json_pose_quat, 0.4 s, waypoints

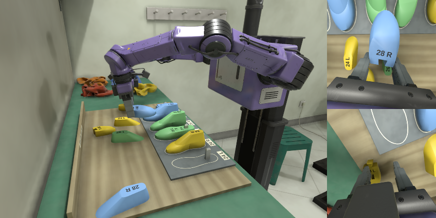R 532 -238 890, -3 1 -100, 22 98 0, 55. L 571 6 938, -16 3 -99, 20 98 0, 50. Base. Camera 683 731 1249, -30 -87 -38, -95 32 1
{"right": {"position": [0.532, -0.238, 0.890], "rotation": [0.016, -0.112, -0.994, -0.002], "gripper": 0.055}, "left": {"position": [0.571, 0.006, 0.938], "rotation": [0.082, -0.098, -0.992, -0.008], "gripper": 0.050}, "base": [0.000, 0.000, 0.000]}

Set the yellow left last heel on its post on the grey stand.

{"right": {"position": [0.556, -0.276, 0.883], "rotation": [0.000, -0.129, -0.992, 0.003]}, "left": {"position": [0.520, -0.048, 0.938], "rotation": [0.075, -0.508, -0.857, -0.043], "gripper": 0.042}, "base": [0.000, 0.000, -0.001]}
